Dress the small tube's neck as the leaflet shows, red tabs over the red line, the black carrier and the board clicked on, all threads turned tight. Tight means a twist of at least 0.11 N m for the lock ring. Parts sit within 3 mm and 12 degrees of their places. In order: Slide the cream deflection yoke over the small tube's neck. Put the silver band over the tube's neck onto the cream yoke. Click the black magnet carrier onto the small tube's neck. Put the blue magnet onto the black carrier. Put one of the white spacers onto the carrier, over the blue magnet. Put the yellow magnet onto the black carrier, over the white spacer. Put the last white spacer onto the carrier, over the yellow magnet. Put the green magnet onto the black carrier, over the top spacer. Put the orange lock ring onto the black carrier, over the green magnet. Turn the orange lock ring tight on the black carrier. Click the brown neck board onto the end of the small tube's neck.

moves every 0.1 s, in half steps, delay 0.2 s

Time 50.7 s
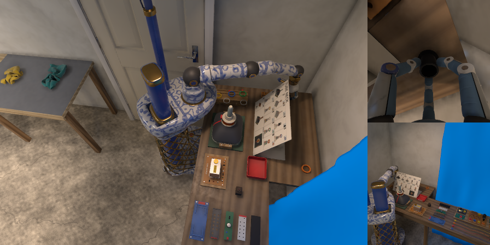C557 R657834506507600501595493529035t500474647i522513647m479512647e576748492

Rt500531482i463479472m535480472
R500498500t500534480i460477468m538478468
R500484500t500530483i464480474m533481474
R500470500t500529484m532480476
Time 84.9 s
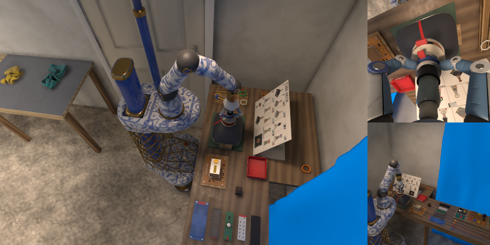C557 R545791445500600500587500549046t500468633i526515632m473515632e490670432

Rm499501501
hold
R500484500t500498502i503502504m497502504
R500458500m497502504
R500434500
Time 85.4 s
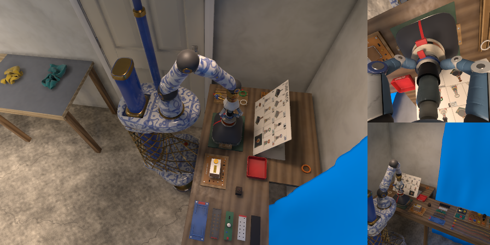C557 R545791445500600500587500549049t500466634i528516633m472516633e490670432

R500420500
R498412501498498501500
R499406503498494501500
R498420519498488501500
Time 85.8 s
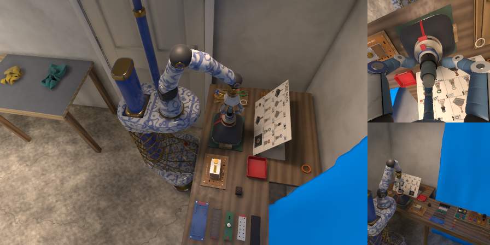C557 R545778445501600500587500549056t500465636i531518637m469518637e481665437

R495444542496480502500
R493482567494476501500
R491520586494474501500e511502504
R488546594496474500500e534508482
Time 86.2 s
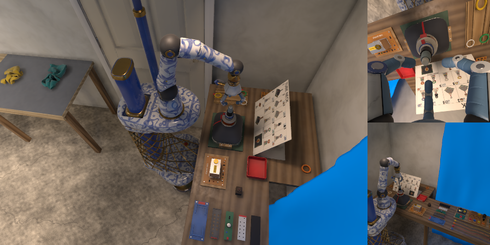C557 R545761449501600498582501557056t500464636i531518637m469518637e472661448

R489558591496478500500
R489566591496480500500
R491570586498482501500
R490572584498482501500
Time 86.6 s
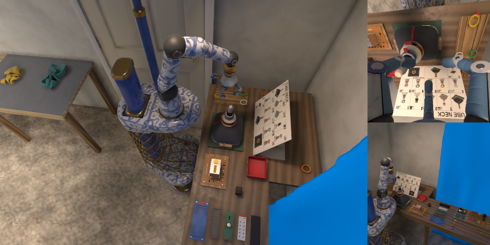C557 R543769468502600493571504571056t500464636i531518637m469518637e479663447

R489574582498484501500
R489574582497484499500
R491576581497484499500
R490576579498484501500
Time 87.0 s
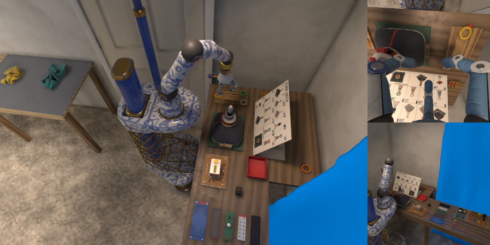C557 R541785486501599490561507579056t500464636i531518637m469518637e497670448

R490578579496482502500e574560561
R491578577496482500500e566566567
R490582575497484499500
R491584568498484501500
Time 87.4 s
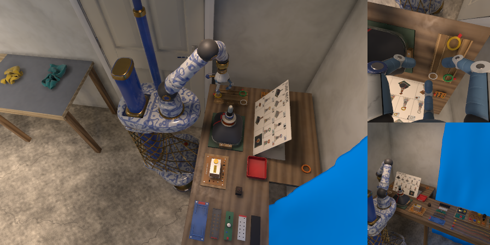C557 R539802504502599487551510586056t500464636i531518637m469518637e515681460

R493588561498484501500
R495582546498486501500
R497568523500490500500
R501544506
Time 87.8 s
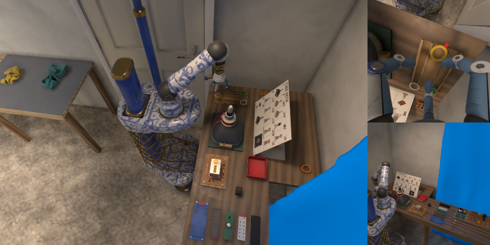C557 R537821518503599484540514591056t500464636i531518637m469518637e525697477

R500520500
hold
R500498500500500500500
hold
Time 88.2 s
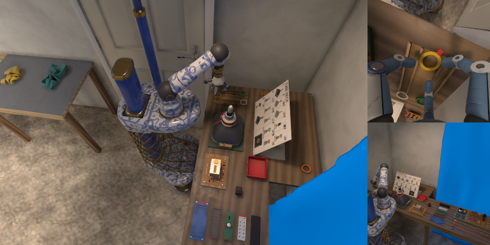C557 R537832522503599484535514592056t500464636i531518637m469518637e528705483

hold
hold
hold
R502514499499500498500
R503530501
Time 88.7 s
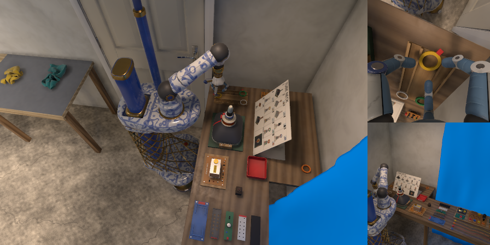C557 R537832522503599484535514592056t500464636i531518637m469518637e528705483

R503536501499502498500
R501532497t500502499i499499498m502499498e510528508
R500522496e509518500
R501512497t500501499i499499498
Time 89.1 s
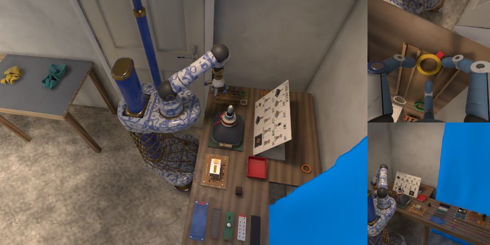C557 R537838522504598483536514592056t500464636i531518637m469518637e529709486

R500506500
R502506499
R501504497
Ri499502502
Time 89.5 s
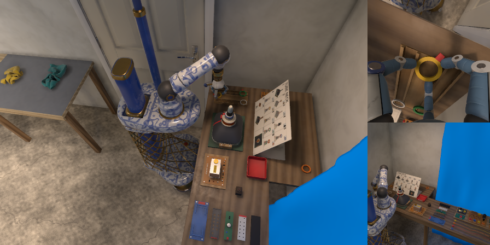C557 R537840521504598483536514592052t500466635i530516634m471517635e530712486

hold
Rt500501499i496500499m502499497
Rt500505498i495498499m504498498
Rt500505498i495498499m504498498
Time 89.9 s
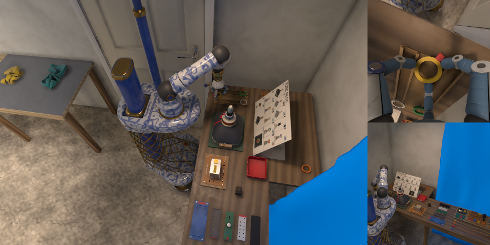C557 R537840521504599484536514592052t500466635i530516634m471517635e530712486

Ri496498500m500501500
Rt500498501i495498500
Rt500500501i497499499m502499499
Rt500502500i495498498m506496498
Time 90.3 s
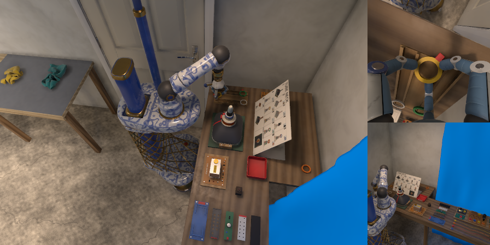C557 R537840521504599483536514592047t500469634i527515633m472516634e530712486

Rt500506498i493497496m509495496
R502498499m508495497
R500486500m507496497
R500474500i493496497
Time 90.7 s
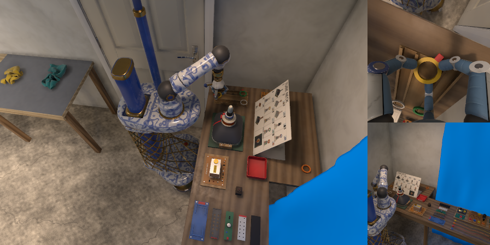C557 R537840521504598483536514592046t500468634i525514632m473516633e530712486

R500466500t500507496i493495498m507496497
R500466500i494496499
R500480500t500501501i502501504m499501503
R500492500t500502502i500500504m501500503
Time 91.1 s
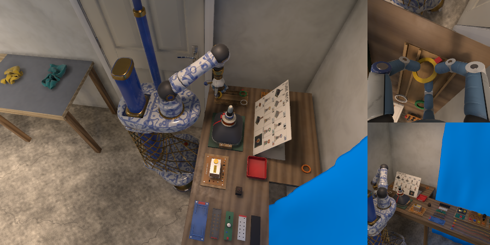C557 R537835521505598483536514592029t500475631i517510629m481511630e529708484

Rt500503502i499500503m501499503
Rt500505501m503498501
Rt500505500i496498500m504497500
Rt500505500i496498500m504498500
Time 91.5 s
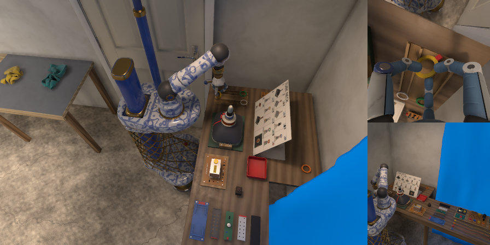C557 R537833521504598483536514592025t500478632i516509632m482510633e528706483

Rt500504500i496498500m502499500
Rt500504500i496498500m500501500
Rt500504500i496498500m499501500
Rt500504500i496498500
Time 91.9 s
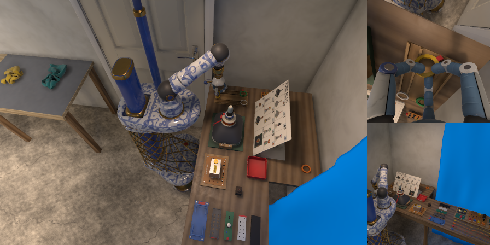C557 R537833521504598483536514592016t500484633i513507632m485508633e528706483

Rt500504500i496498500
Rt500504500i496498500
Rt500504500i496498500
Rt500505500i496497500
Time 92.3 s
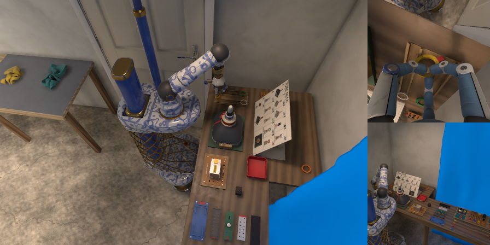C557 R537833521504598483536514592010t500489633i508505633m484509633e528706483

Rt500505500
Rt500501499i498499498m502499498
Rt500501498i497498497m504498498
hold
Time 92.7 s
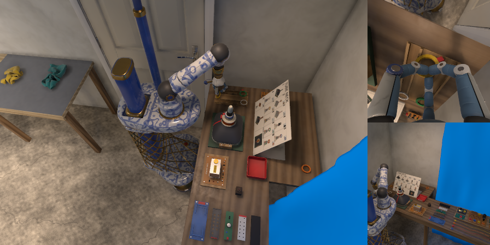C557 R537833521504598483536514592007t500493634i506504634m484510633e528706483

Rt500503498i496497497m504497498
Rt500504498i495496497m505497498
Rt500506496i492495494m508496496
R500494500i491495494m508496496
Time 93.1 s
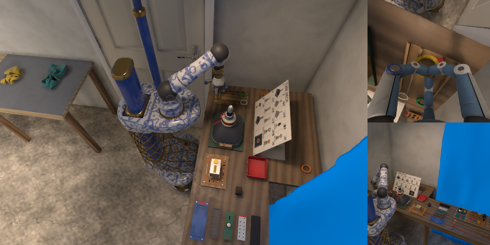C557 R537833521504598483536514592005t500492633i506504633m485508632e528706483

R500484500
R501478497500502500500
R501480493500504500500
R501486484500510500500
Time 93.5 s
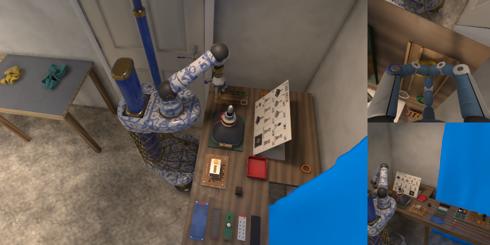C557 R537831521504598483536514592002t500493632i505503633m488507631e528705483

R504494476500516500500
R506498471500518500500
R506500469500520500500
R505502472500518500500
